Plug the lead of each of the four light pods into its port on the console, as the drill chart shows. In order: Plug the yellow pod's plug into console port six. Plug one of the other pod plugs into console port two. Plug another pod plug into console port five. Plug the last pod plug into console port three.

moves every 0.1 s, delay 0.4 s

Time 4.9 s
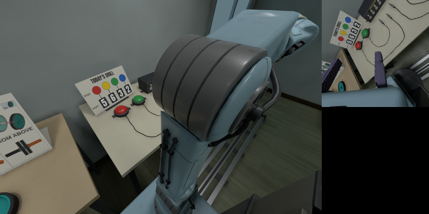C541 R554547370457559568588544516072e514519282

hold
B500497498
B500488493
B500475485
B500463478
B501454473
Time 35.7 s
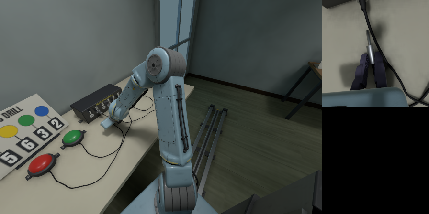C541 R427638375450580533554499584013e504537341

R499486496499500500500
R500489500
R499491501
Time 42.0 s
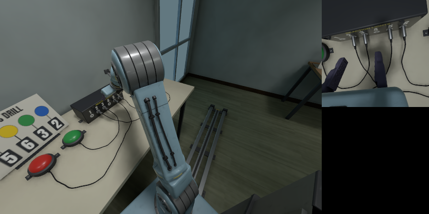C541 R430603399449580531552500586059e488528317

hold
hold
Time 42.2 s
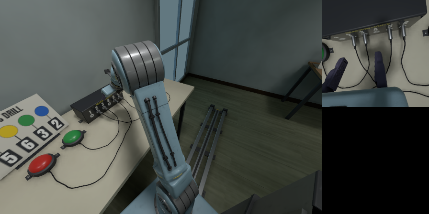C541 R430603399449580531552500586059e489528317

hold
hold
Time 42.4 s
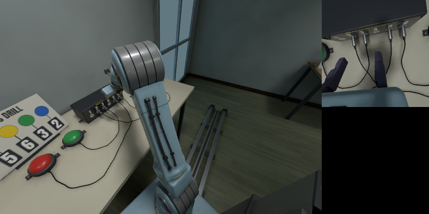C541 R430603399449580531552500586059e489528317

hold
hold
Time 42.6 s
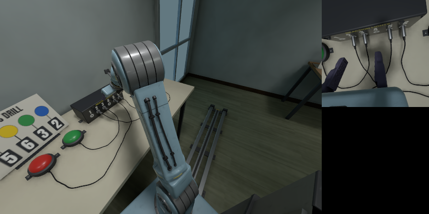C541 R430603399449580531552500585059e488528317

hold
hold
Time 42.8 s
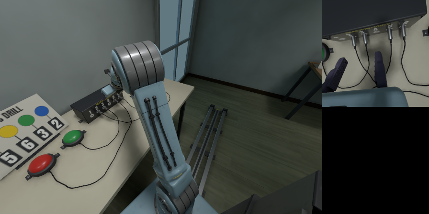C541 R430603399449580531552500585059e488528317

done
